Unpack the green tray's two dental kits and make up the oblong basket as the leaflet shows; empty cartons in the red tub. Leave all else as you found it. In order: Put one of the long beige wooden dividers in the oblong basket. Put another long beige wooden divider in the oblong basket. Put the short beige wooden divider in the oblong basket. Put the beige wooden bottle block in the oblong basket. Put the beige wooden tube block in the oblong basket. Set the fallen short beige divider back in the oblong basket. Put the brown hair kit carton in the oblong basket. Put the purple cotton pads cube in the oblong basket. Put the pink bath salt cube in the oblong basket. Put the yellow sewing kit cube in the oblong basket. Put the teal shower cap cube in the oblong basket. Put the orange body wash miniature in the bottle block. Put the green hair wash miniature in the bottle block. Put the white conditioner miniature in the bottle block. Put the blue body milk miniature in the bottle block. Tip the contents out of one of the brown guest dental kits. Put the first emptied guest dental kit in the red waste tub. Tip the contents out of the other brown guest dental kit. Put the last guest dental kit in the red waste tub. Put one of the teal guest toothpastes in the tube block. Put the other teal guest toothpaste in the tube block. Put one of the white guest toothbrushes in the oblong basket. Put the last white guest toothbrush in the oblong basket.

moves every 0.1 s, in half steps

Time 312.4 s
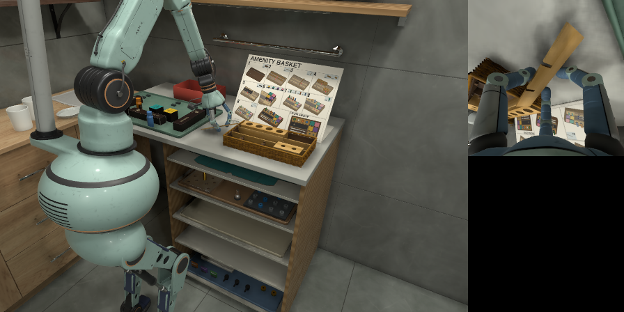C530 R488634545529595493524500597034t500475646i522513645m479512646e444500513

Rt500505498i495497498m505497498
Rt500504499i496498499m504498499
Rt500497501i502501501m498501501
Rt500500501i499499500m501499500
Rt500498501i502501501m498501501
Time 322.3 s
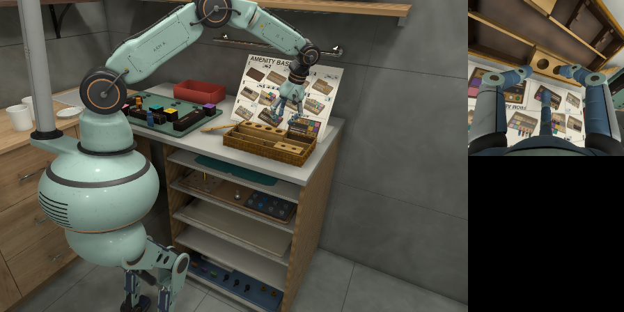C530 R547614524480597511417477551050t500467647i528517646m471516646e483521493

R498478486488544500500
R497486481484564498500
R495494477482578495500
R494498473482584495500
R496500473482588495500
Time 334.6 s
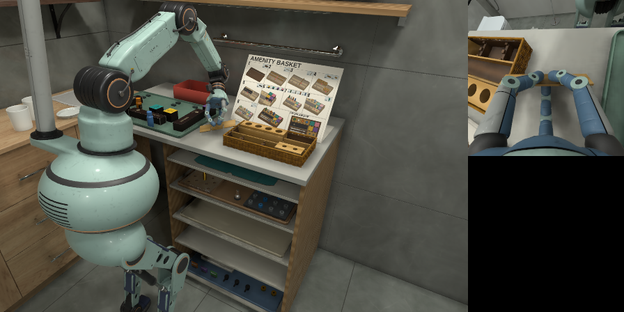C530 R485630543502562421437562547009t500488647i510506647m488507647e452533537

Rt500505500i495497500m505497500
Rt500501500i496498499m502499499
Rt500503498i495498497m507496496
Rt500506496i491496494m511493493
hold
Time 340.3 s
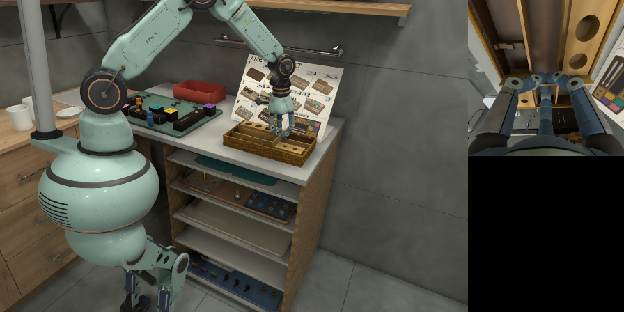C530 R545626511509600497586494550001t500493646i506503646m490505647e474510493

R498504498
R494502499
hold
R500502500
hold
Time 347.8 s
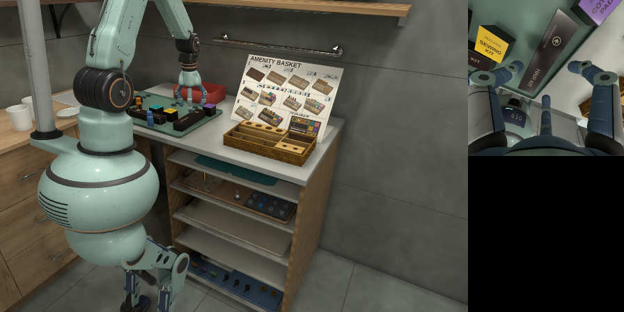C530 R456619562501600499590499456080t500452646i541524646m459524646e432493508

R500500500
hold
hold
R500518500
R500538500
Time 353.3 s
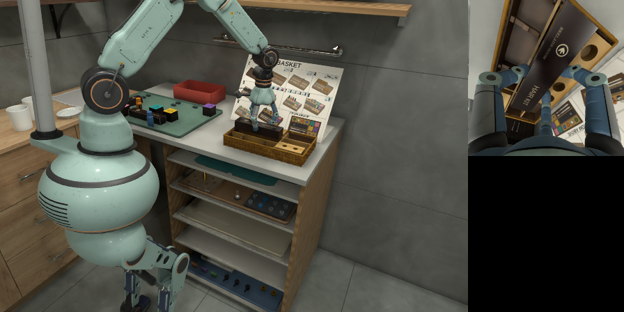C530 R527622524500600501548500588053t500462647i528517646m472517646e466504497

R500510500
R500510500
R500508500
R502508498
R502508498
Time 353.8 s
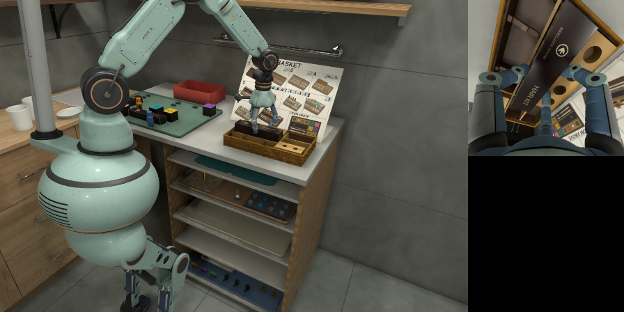C530 R527625524500600501548500588053t500462647i528517646m472517646e467505498

hold
hold
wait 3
Rt500505499i500497500m500497500
Rt500501500i499500500m501500500
Rt500498500i502501500m498501500
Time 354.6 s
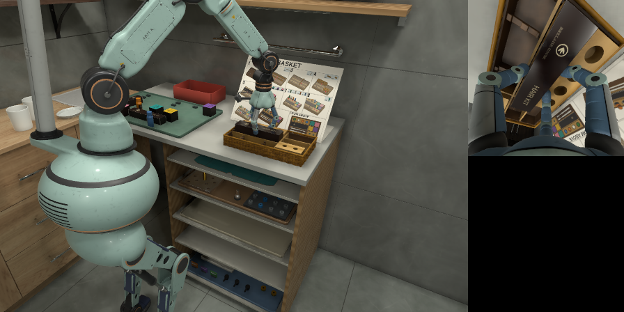C530 R527625524500600501548500588054t500461647i527518646m472518646e467506498

Rt500496500i504502500m496502500
Rt500493500i510504500m490504500
Ri509504500m491504500
Rt500499500m494503500
hold
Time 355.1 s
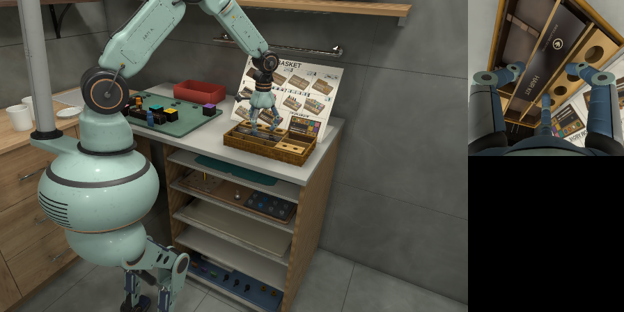C530 R527625524500600501548500588072t500455647i537522646m462522646e467506498

hold
hold
R495484503500502500500t500501500i500499501m501499500
R488470512500508500500
R470470538500526500500
R448480563500544502500
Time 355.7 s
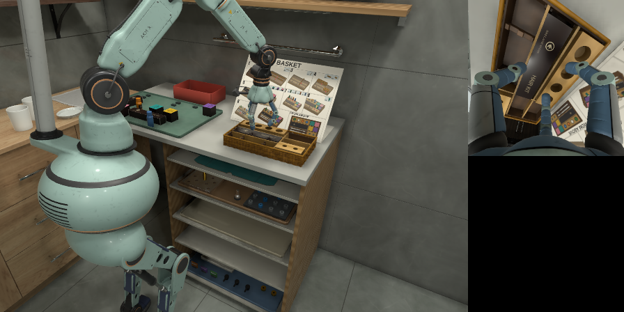C530 R524620528500600501556499583070t500456647i538522647m463521646e463503498

R431488585500558502500
R421494596500564500500
R419494599500568500500
R417496599500570500500
R416496601500570500500
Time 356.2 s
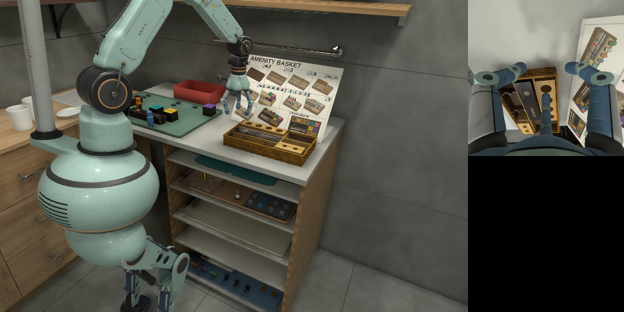C530 R503618554501600500593500536070t500457647i538521647m463521646e453501508

R419496599502568502500
R419496599502568502500
R421496596500568500500
R428496588500562500500
R434496579502554500500
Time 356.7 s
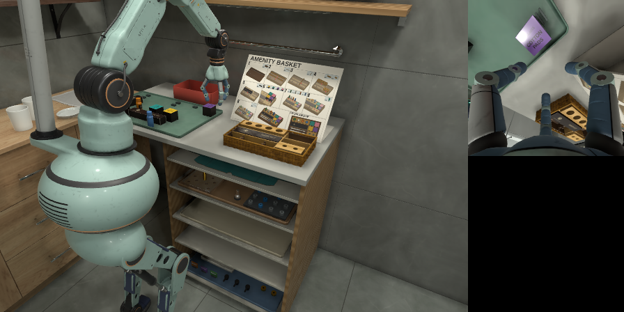C530 R483617577501600499598499480070t500457647i538521647m463521646e444505519

R451498559502542500500
R466498539502530500500
R483500520
R495498507500504500500
hold
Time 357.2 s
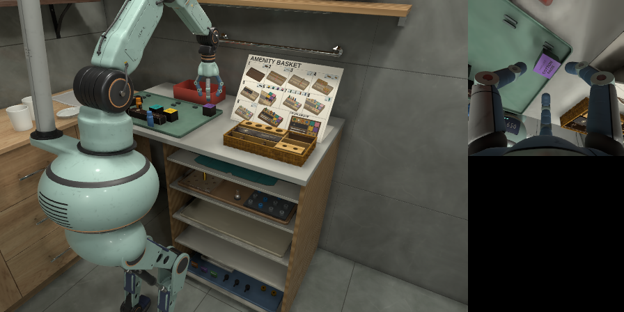C530 R473616589501600500588499453070t500457647i538521647m463521646e441507524

hold
hold
R500518500
R500538500500502500500
R500548500
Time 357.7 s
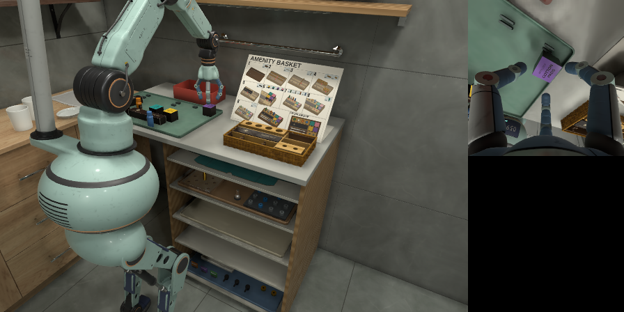C530 R473621589500600499588499452070t500457647i538521647m463521646e442509525

R500550498
R500542498502502500500
R500530500
R500516500500500500500
hold
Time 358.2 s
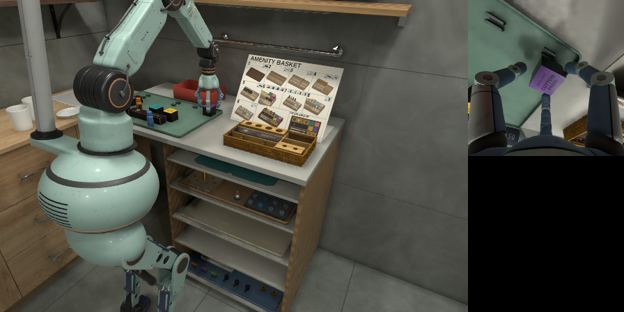C530 R473630589500600500588500452070t500457647i538521647m463521646e443513528

hold
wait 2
Rt500512500i489494500m510494500
hold
Rt500513500i489494500m510494500
Rt500512500i492496500m510494500
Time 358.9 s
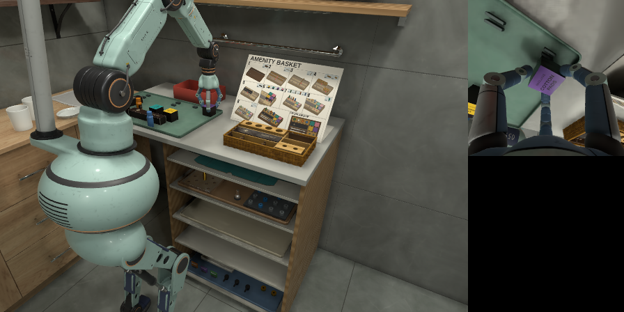C530 R473630589500600500588500452050t500469647i529516647m470516647e443513528

Rt500502499i495498498m504499499
Rt500502497i492496496m507497497
Rt500502497
hold
Ri493498498m507498498
hold
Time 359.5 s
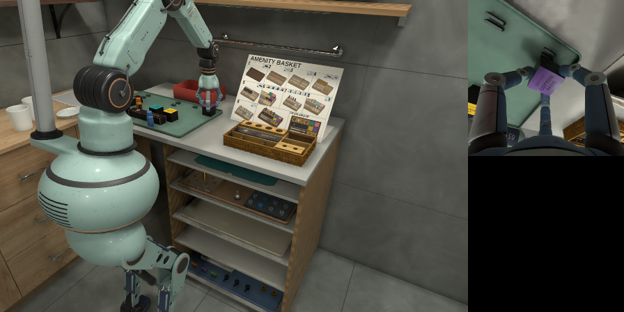C530 R473630589500600500588500452047t500470646i528515646m471515646e443513528

hold
R511480492500504500500
R524458477500512500500
R545442456500522500500
R564438439500530500500
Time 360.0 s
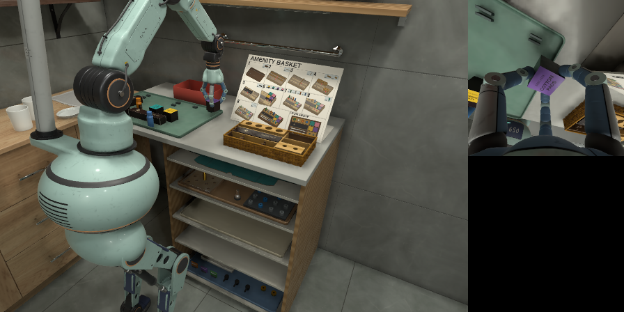C530 R480620583500600500581500442047t500470646i528515646m471515646e444508523

R576446426500538500500
R585456418498542500500
R587474416498542500500
R592488412498546500500
R592500410498546500500
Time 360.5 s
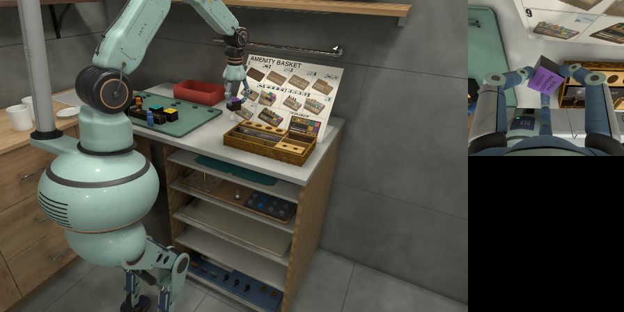C530 R504612560500600500551500414047t500470646i528515646m471515646e451502510

R590504412498544500500
R589506414500544500500
R592506412500544500500
R594506411498546498500
R590506412498544498500
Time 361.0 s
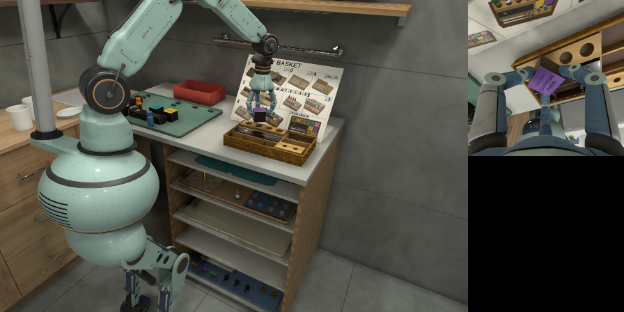C530 R529614536500600500511500401047t500470646i528515646m471515646e463505501

R590504410498546500500
R592506410498546500500
R589506414498544498500
R585506419498542498500
R578504425498538498500m508498498
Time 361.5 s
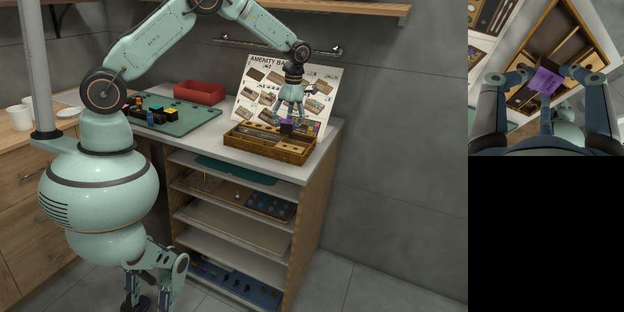C530 R553615512499600500469499405047t500470646i528515646m471515646e477513492

R570504434498534500500
R552504449498526500500
R536504465500516498500
R519502483500508498500
R505500495
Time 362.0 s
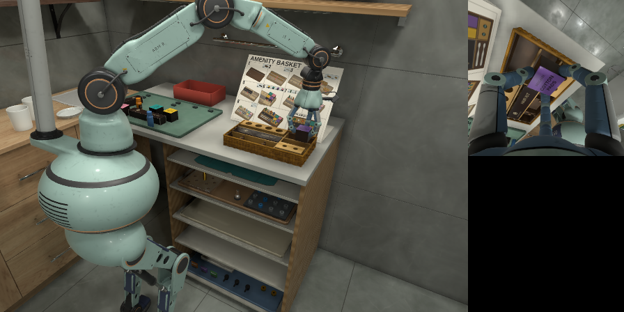C530 R564616501499600499453499412047t500470646i529515646m471515646e485521486

Rt500502500
hold
hold
R500502502
R502506500498502500500t500503499
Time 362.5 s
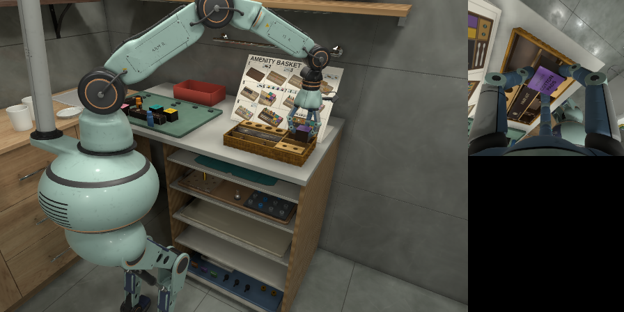C530 R564616502499600499453499412047t500470646i529515646m471515646e485521486

R502510500498502502500
R500512500
R500512500
R500510500
R500510500
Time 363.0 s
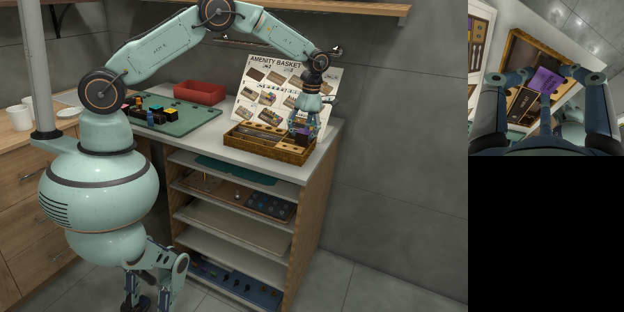C530 R564619501499600498452498412047t500470646i529515646m471515646e487523486

R500510500
R500510500m508497497
R500510500
R498510500i493498499
R498510500
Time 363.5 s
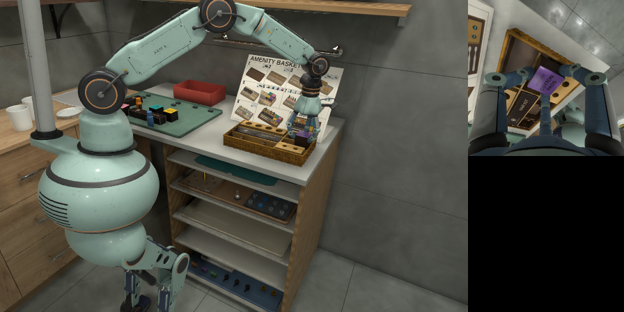C530 R564622501499600498452498412047t500470646i529516647m471515646e487524487

R500510502
R500510502i492498498
R500510502m507498498
R500510502
R500510500
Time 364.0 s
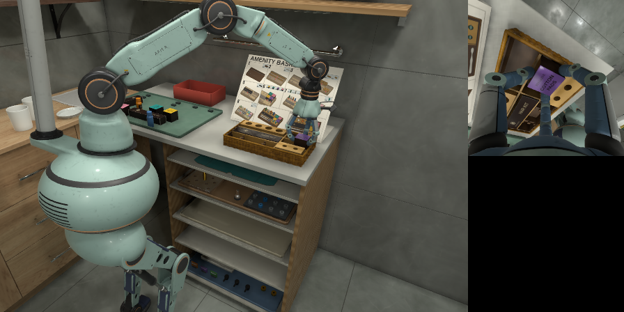C530 R564625502499600498452498412047t500470646i529516647m471515646e488525487

R500510500m507497498
R500510500
R500508500
hold
hold
Rm508498498
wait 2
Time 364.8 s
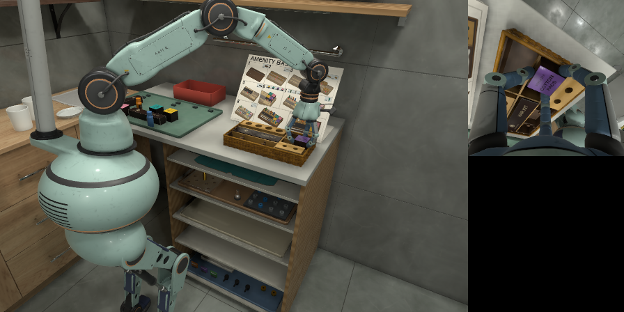C530 R564627502499600498452498412047t500470646i528516647m471515646e488526487

Rt500501500i495499499m505498499
Ri499500500m501500500
Rt500498500i501501500m499501500
Rt500496500i503502500m497502500
Rt500493500i506503500m496503500
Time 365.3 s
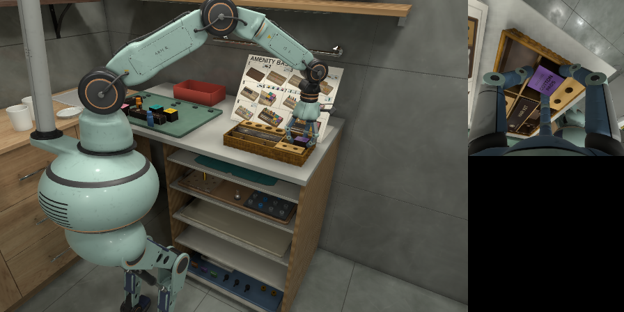C530 R564627502499600498452498412051t500468646i529516646m469516646e488526487

Rt500494500i506504500m496504500
Rt500496500i507505500
Rt500498500m500501500
Ri504503500
Ri502502501
Ri501501501
hold
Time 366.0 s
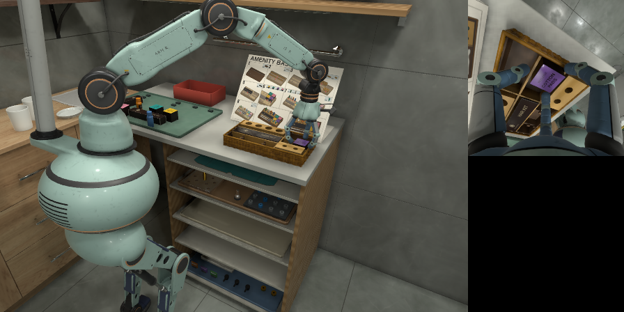C530 R564626502499600498452498412063t500462646i536521647m466519646e488526487

Ri500500501
R500496500500498500500t500495500i504502500m497502500
R496482501500496500500
R483472506500486500500i502501500
R459474518500460500500i499499500
R435480529502436502500
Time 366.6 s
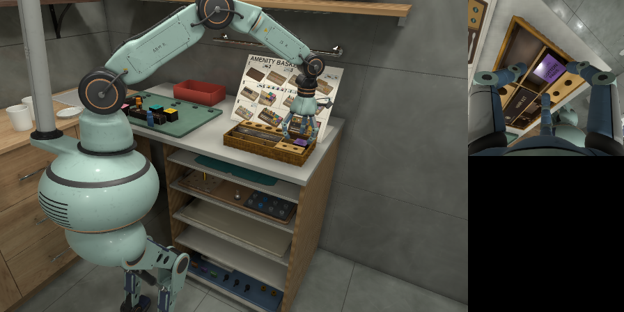C530 R559622504499600498467498406070t500457646i539522647m463521646e484520488

R418490534502422502500
R407494539502410502500
R405496541502408502500
R403496540502404502500
R405498541500406502500
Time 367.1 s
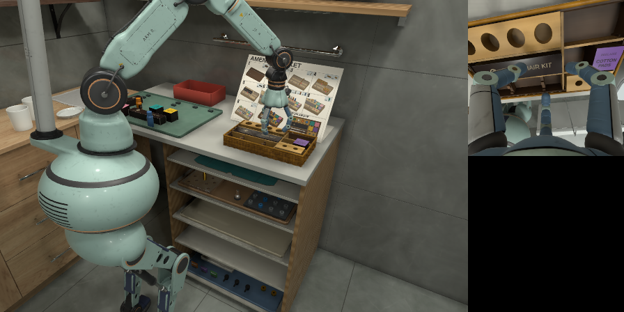C530 R534620514500600499548499412070t500457646i538522647m463521646e469505493

R405498541500408502500
R405498541501406504500
R403496540501404504500
R403496540501404504500
R405498541502406502500
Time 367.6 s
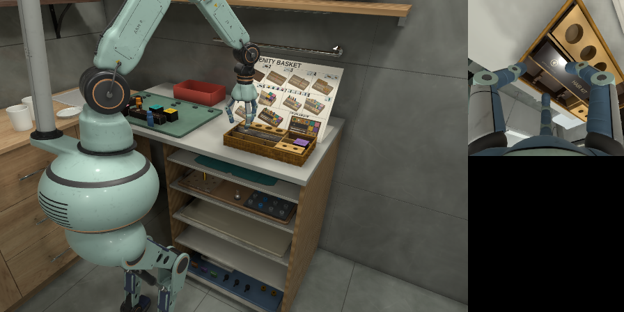C530 R508619525500600498599500483070t500457646i538522647m463521646e454496497

R407498541502408502500
R405496541502408502500
R405496539499408504500
R405498541499406504500
R407498541502408502500
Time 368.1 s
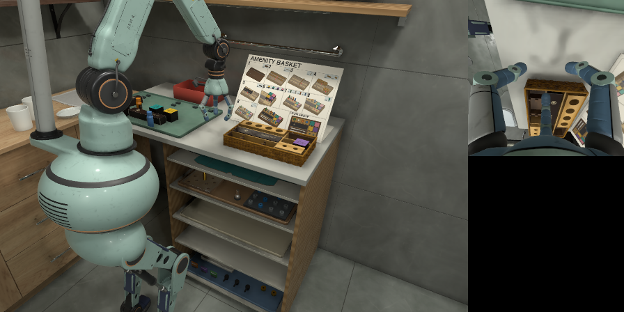C530 R482619536500600498575501566070t500457646i538522647m463521646e441490498

R403498540502406502500
R403498540502406502500
R405498541501406504500
R407498541499406504500
R405496541500406502500
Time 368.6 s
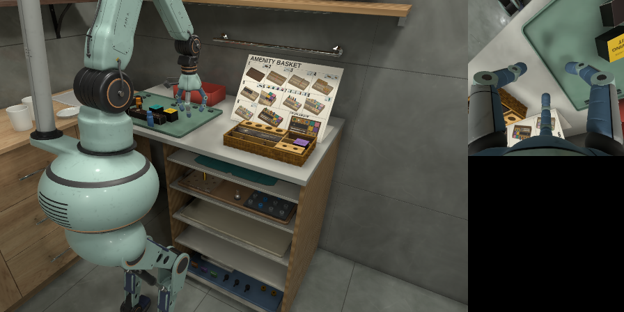C530 R456618548500600499495501600070t500457646i538522647m463521646e430488500

R403496542502406502500
R403498542502406502500
R405498541502406502500
R405498541499408504500
R405498541499408504500
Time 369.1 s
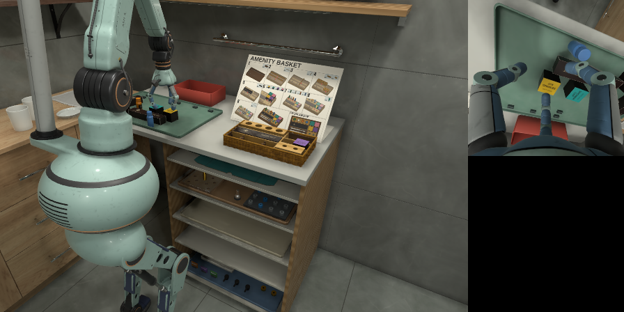C530 R429617559501600499418501558070t500457646i538522647m463521646e422488504

R407498541502408502500
R405500541502406502500
R405500541502406502500
R403500542500406502500
R405498543500406502500
